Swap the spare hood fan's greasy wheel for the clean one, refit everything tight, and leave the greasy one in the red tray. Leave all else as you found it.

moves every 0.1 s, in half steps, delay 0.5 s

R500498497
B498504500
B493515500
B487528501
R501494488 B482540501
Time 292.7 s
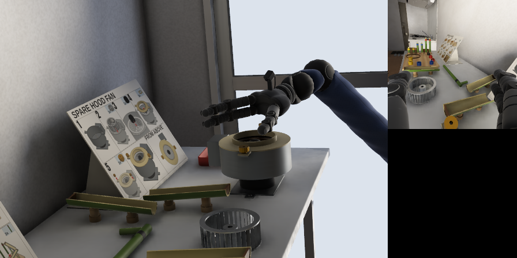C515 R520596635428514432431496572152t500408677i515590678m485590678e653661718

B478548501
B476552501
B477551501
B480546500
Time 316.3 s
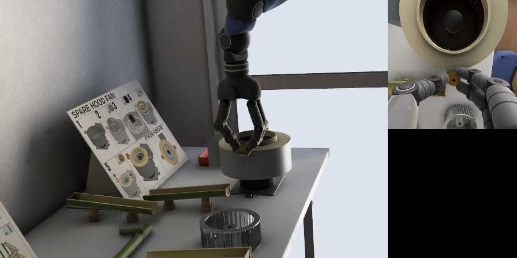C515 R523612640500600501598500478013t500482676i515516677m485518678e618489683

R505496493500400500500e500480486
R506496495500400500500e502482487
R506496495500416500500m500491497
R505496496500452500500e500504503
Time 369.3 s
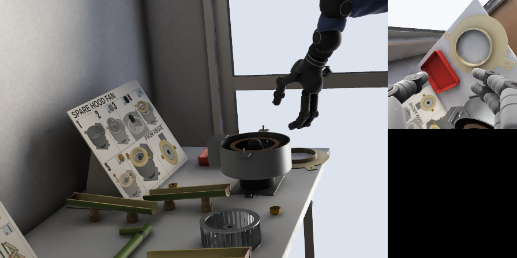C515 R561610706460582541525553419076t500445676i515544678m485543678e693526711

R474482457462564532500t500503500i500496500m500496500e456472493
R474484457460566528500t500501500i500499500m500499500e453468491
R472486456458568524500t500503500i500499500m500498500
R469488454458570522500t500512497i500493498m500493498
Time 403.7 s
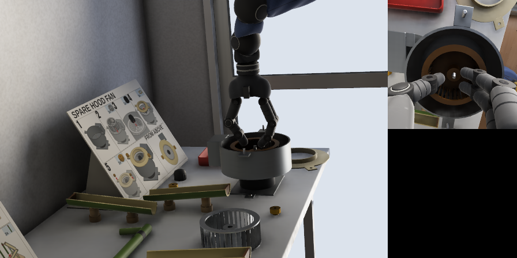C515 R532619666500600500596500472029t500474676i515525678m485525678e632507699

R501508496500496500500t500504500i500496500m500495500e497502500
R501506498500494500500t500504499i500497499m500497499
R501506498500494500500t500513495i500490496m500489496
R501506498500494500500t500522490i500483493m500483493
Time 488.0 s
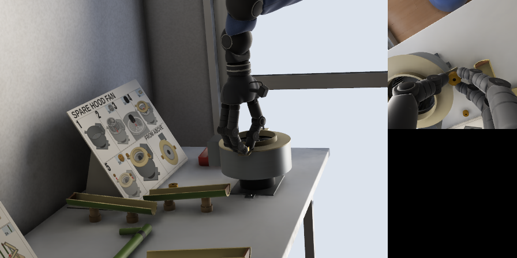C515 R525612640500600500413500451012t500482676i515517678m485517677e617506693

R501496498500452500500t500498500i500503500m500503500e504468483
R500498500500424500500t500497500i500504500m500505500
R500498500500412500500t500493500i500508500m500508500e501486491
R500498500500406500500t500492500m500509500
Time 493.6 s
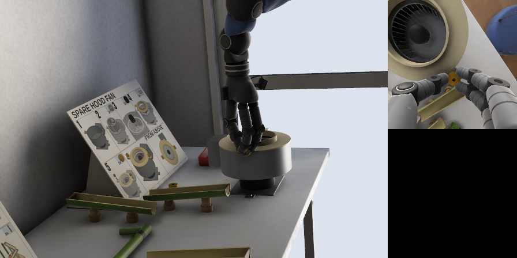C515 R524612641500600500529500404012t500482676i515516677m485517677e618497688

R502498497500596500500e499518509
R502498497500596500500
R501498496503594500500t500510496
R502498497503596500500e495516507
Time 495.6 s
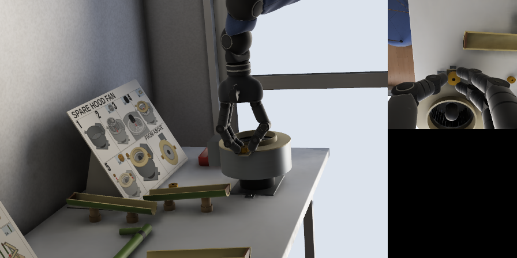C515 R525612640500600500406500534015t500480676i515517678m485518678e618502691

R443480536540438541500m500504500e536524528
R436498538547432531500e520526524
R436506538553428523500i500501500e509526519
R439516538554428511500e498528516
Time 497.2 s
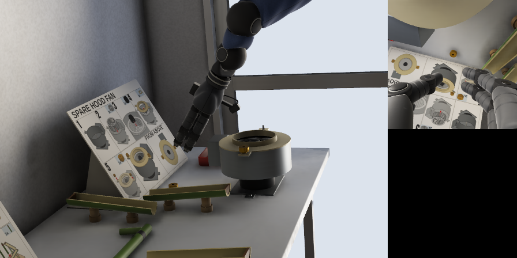C515 R485615665453586521492520402036t500470676i515528678m485529678e615499688

R485534507489476470500e415576467
hold
hold
R503494495
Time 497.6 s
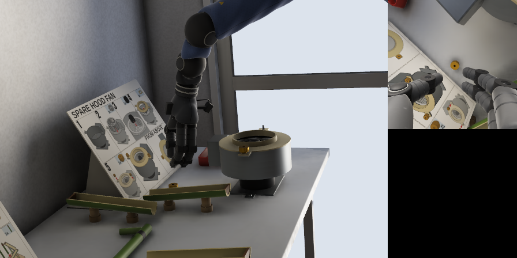C515 R477629671483598507545514412036t500470676i515528678m485529678e591506677

hold
hold
hold
R501498498
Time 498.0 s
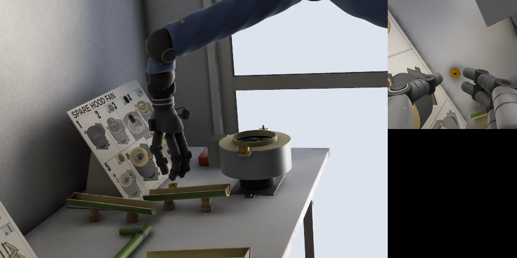C515 R475635672500600499559499419036t500470676i515528678m485529678e582515673

R501498498
hold
hold
R502508497500502500500
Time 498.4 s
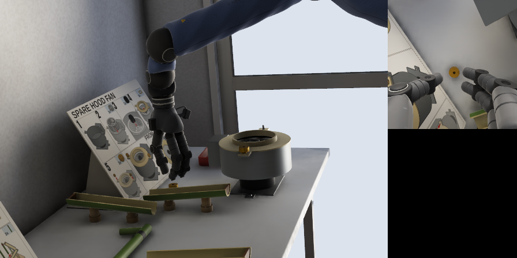C515 R474636672500600500559500419036t500470676i515528678m485529678e581515673

R503520495500504500500t500505499i500496499m500497499e490538510
R503528495500506500500t500503500i500497500m500497500e491550516
R501530496500506500500t500505499i500496499m500497499e492542511
R502522497t500511497i500491498m500491498
R502514497t500503501i500496501m500495501
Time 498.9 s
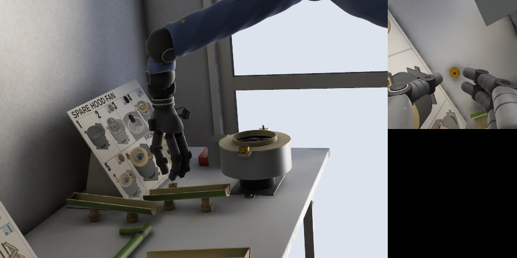C515 R475636672500600500558500419036t500470676i515528678m485529678e581516673

R501510498t500502501i500497501m500492501
R501508498t500500502i500498501m500499502
R501504498502498501500t500497500i500496500m500496500
R501500498502496501500t500504499i500496499m500498499
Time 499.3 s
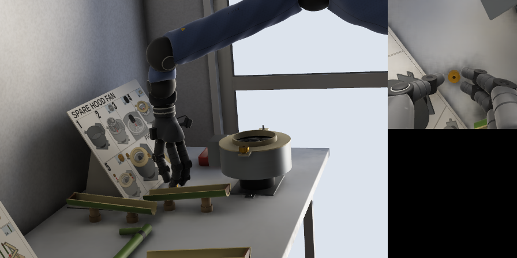C515 R475643672500600500555499417026t500476675i515524677m485525677e580523676

R501500498500494500500t500511496i500492497m500492497
R501498498500494500500t500519493i500488495m500487495
R500496497t500517493i500487495m500487495
R501492496m500486495
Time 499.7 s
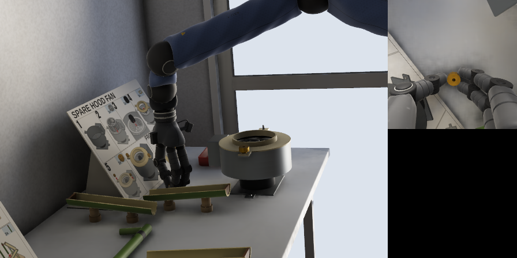C515 R475645672500600500556500417018t500479676i515520678m485519678e580524676

R502484497
R501476498
R501470498
R500468497
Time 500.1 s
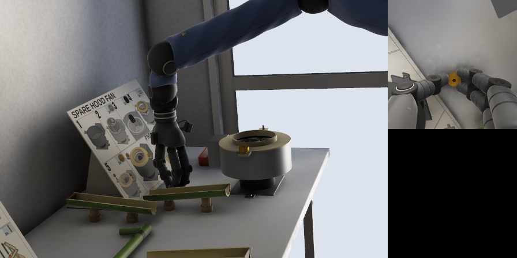C515 R475645672500600500559500419012t500483675i515517677m485517677e580524676

R500478497
hold
R502498497
hold
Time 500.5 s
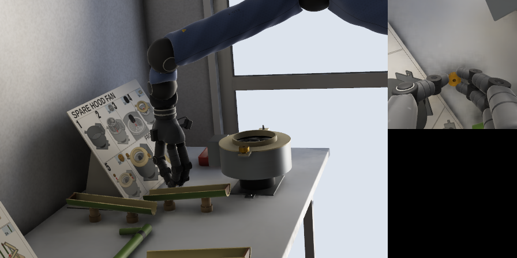C515 R475641672500600500559500419012t500483675i515516677m485517677e581521676

R501490498500498500500
R501464498500484500500
R506434499501466498500
R519402501501440498500
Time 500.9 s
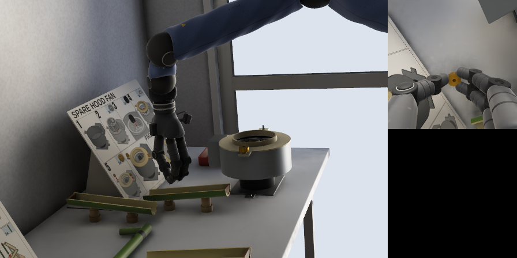C515 R475639672500600500559500419012t500483675i515516677m485517677e581520675

R533384506498418499500e532412479
R552392513498406499500e551408487
R571412518500400500500e561418497
R583438525500398497500e571430506
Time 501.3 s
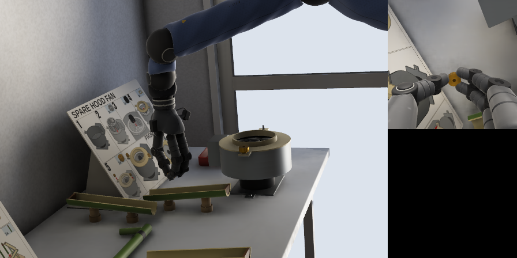C515 R475632672500600500568500427012t500483675i515516677m485517677e582515674

R590454525500398497500e575436509
R593468524500398497500e576444510
R596476524498398499500e577450508
R598480525498402499500
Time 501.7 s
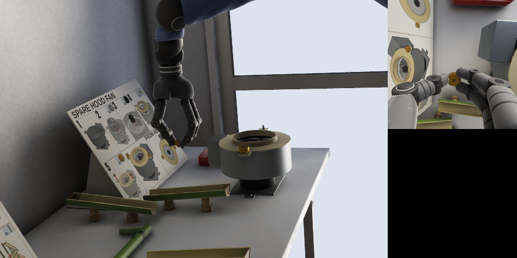C515 R486611675500600500599500485012t500483675i515516677m485517677e595495672

R596484527500406497500e577470516
R599488526500410497500e581490531
R604490527500414497500e591506545
R604490527498420499500e596518551
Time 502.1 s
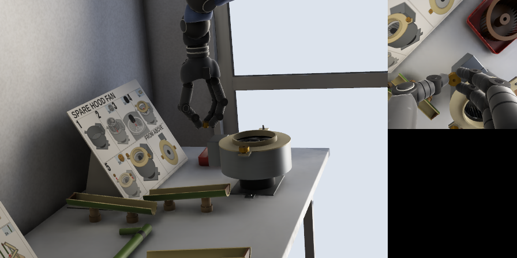C515 R506604681500600500581500558012t500483675i515516677m485517677e613481674

R590490522498438499500e586532551
R569492517500460497500e562540547
R536494508502482497500e528526527
R508496499501494498500
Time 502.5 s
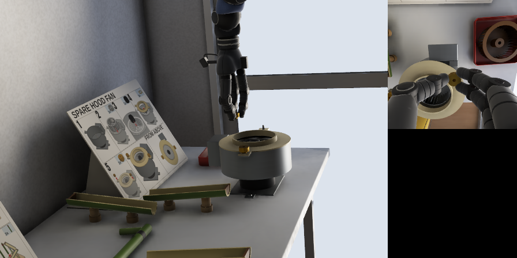C515 R527602687500600500527500596012t500483675i515516677m485517677e633477680

hold
R500496497
R501496498500502497500
hold
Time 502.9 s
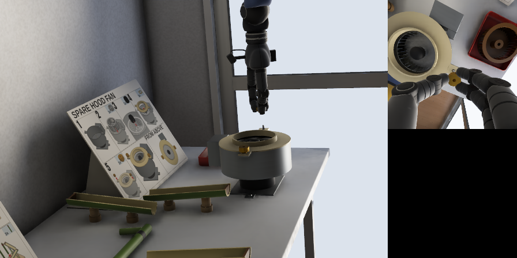C515 R542601691499600500494500600012t500483675i515516677m485517677e649483689

R500502497
R500512497e500524517
R501522496e499542529
R502530497e498542528
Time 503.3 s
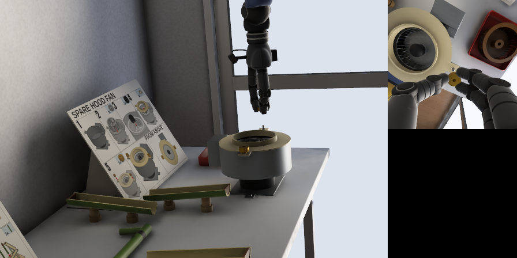C515 R542601691500600500494500600012t500483675i515516677m485517677e648483689

R501532496e495534521
R501528496502500501500e495534521
R501520496e498534520
R501516498e499532519
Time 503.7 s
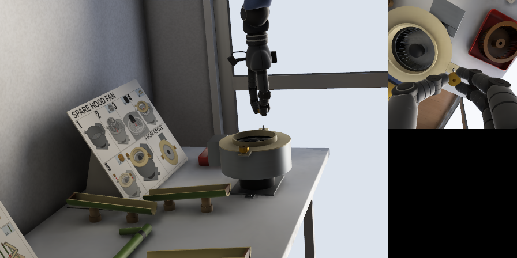C515 R542604691501600500494500600012t500483675i515516677m485517677e648487692

R500510497e498526513
R500508497
hold
hold
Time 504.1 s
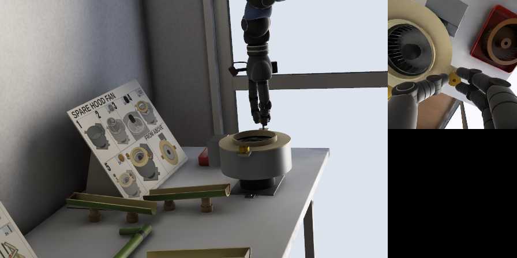C515 R542610691501600500494500600012t500483675i515516677m485517677e647493696

hold
R501498498500540500500
R500496500500582500500
R502496501500598500500e501522513
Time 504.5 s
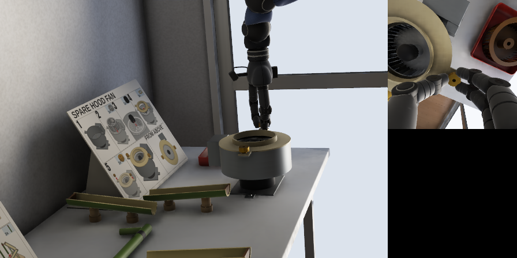C515 R542612691500600500494500600011t500482675i515516677m485517677e647496697

R500496500500600500500
R500496500502600501500
R500496500502600501500e497522510
R502496501500598500500
R500496500500600500500e499518509
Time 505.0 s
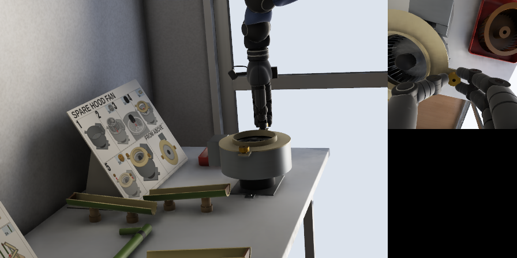C515 R541612691500600500532500595012t500482675i515516677m485516677e647499699

R502496501501600498500
R502496501503598500500
R502496501503600500500i500490497e499520509
R502496501502600501500
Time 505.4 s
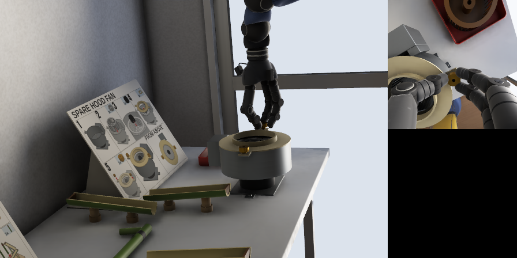C515 R541612692500600500588500548012t500481675i515515676m485516677e648503701

R502496501500598500500e500516507
R504496501500596500500
R503496500503596500500
R503496500503596500500e500516507
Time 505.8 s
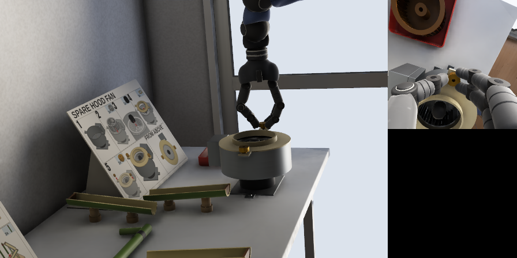C515 R541612692500600500597500477012t500482675i515515676m485516677e648507703

R503496500500596500500
R504496498500594500500e503514507
R504496498502596501500t500514495i500490496
R504496498503594500500
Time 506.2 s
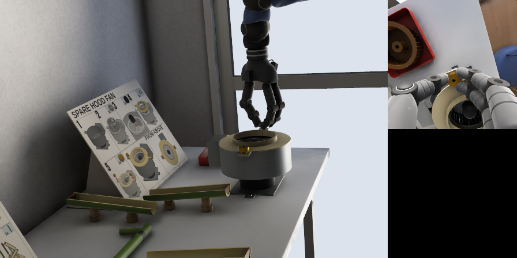C515 R541612693500600500557500418012t500482675i515516677m485516677e648510705

R504496498501592498500e499506502
R502496497500590500500t500512495i500491496m500488495e500484493
R502496497502590501500i500491497m500489496e503486495
R502496497502594501500t500511496i500492497
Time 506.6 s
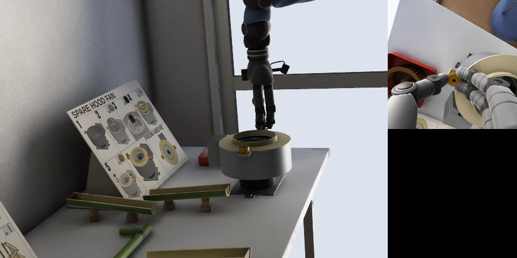C515 R542612693500600500489500401012t500482675i515516677m485517677e649513706

R502498497500596500500e498514506
R502496497500594500500t500510496m500490496
R502496497503594500500e499512504
R501498498501566498500i500492497e496502499
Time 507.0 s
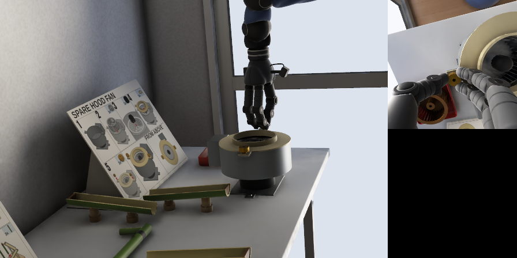C515 R542612692500600500429500430012t500482676i515516677m485517677e649511705

R501496498500530500500t500508497i500493498m500492497
R501496498500510500500t500504499i500497499m500497499e499488494
Rt500499500i500501500m500501500e497478490
R500496500500472500500t500498500i500502500m500502500e495470487
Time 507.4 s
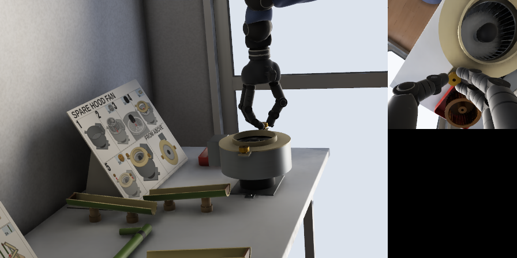C515 R543612692500600500400500493012t500482676i515517677m485517677e649514706

R502498501500436500500t500497500i500503500m500503500
R502496501500414500500t500496500i500504500m500504500e499482492
R500498500500408500500t500493500i500507500m500508500
R500496500500404500500i500507500m500508500e497486493
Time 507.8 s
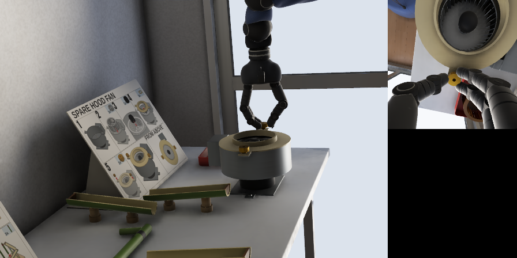C515 R543612692500600500401500516013t500482676i515517677m485518677e649511705

R501496498500402500500m500505500
R500494497500404500500i500502500e496486492
R498496499500404500500
R497496498500408500500t500499500i500499500e496486492
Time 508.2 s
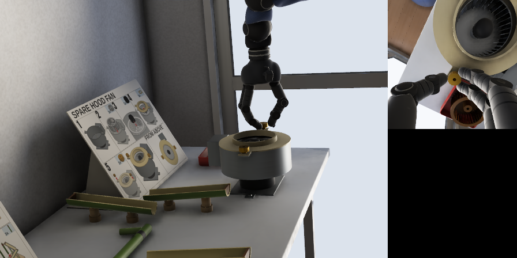C515 R543612693501600500405500469021t500478676i515522678m485521677e649506703

R498498499500412500500
R500496497500410500500e497502500
R500496497500406500500
R500498497500404500500m500500501e495490494
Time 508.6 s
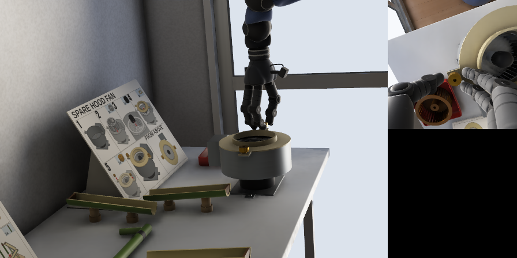C515 R543612693501600500449500414032t500473676i515528678m485527677e648502701

R498496496500404500500
R498494496500404500500
R499496494500404500500m500499500e494486491
R499498494500402500500
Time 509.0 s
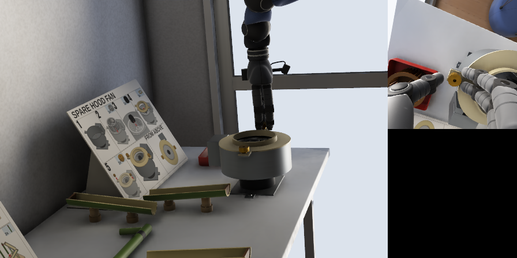C515 R542612693501600500515500401032t500472676i515527678m485527677e648501700

R499496494500400500500e494480488
R501496496498402499500
R502496494498402499500e495480487
R502498494499398502500
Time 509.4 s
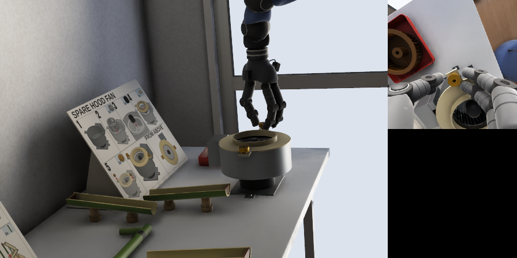C515 R541612693501600500576500435032t500472676i515527678m485527678e647497698

R502496497499400502500
R502496497500400500500e493480485
R502496497500402500500
R502494494500404500500t500501500i500499500m500498500
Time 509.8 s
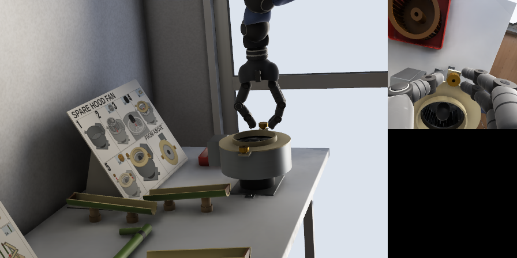C515 R541612692501600500600499504032t500472676i515527678m485527678e646492694

R503496495500406500500t500509500i500491500m500495500
R504498498500404500500t500510500i500490500m500495500e499500502
R502496497500414500500t500504500i500496500m500495500e500508507
R502498497500452500500i500496500m500495500
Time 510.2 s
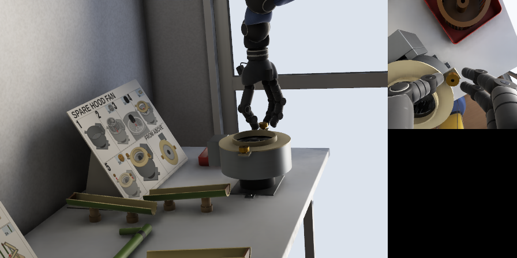C515 R541612692500600500570500571032t500472676i515527678m485527678e645487691

Rm500495500
Rt500506498i500496499m500497499
Rt500513496i500492497m500493497
R500496497500500500500t500511496i500493497m500496497
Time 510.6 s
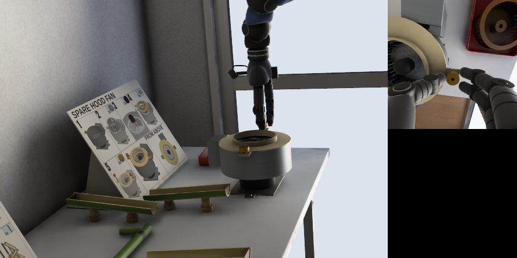C515 R542612691500600500507500600020t500479677i515519678m485523678e645485690

Rt500509497
R498496499500530500500t500510496i500491497m500497499e505546531
R498496499500570500500t500512495i500490496m500495498e512580553
R499498502500594500500t500514494i500488495m500492497
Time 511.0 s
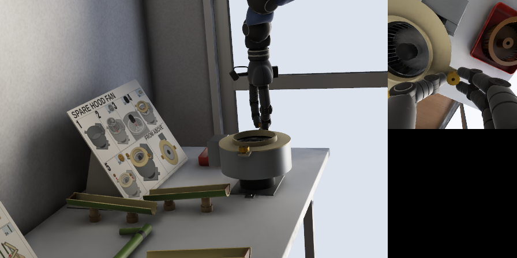C515 R542612691500600500494500600016t500479676i515518678m485518678e645485690

R500496500500600500500t500516493i500488495m500491496
R498496499503600500500t500517493m500491497
R500496500503600500500
R499496502502600501500e497522510
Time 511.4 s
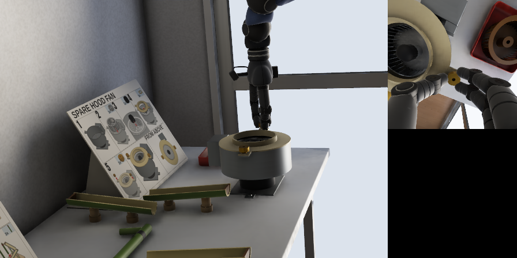C515 R542612691500600500509500600013t500481676i515517677m485517676e647493695

R500496503500600500500i500488495
R502496501500596500500e496506502
R500496503503590500500
R502496501503592500500e500512507
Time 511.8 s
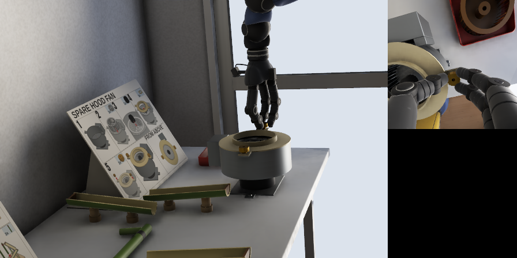C515 R541612691500600500573500568012t500481675i515516677m485516676e647500699

R503496502500598500500
R503496502500602500500e500520510
R503496502503600500500
R504496501503600500500
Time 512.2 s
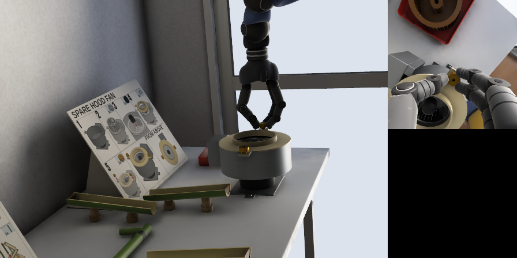C515 R541612692500600500600500504012t500481676i515516677m485516676e647501700

R504496501500600500500e500520510
R504496501500598500500
R506496499503598500500
R506496499503598500500e500516507
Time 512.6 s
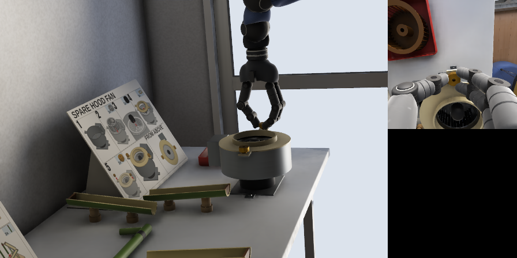C515 R541612692500600499578500437012t500482675i515516677m485516676e648505702

R504496498500596500500t500514494
R505496496500596500500
R505496496501596498500e499512504
R505496496501594498500
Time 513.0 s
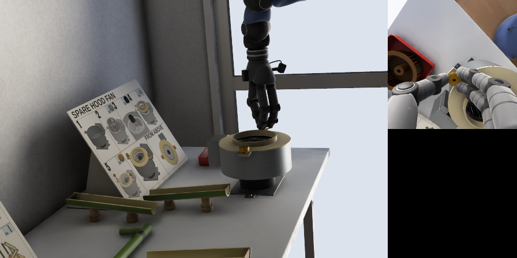C515 R542612693500600500516500401012t500482675i515517677m485516677e649509704

R503496495501596498500
R503496495500596500500e500518507
R502496497502594501500e500508503
R502496497502590501500e497486493
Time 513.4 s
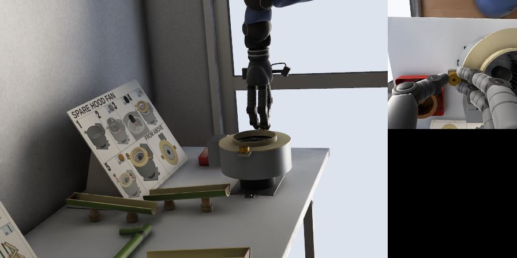C515 R542612693500600500447500415012t500483675i515517677m485516677e649511705

R501496496501576498500e496480492
R501494496500544500500e497484493
R501496498500516500500t500509497i500492498m500494498
R501496498500506500500t500502500i500499500m500499500e497486493
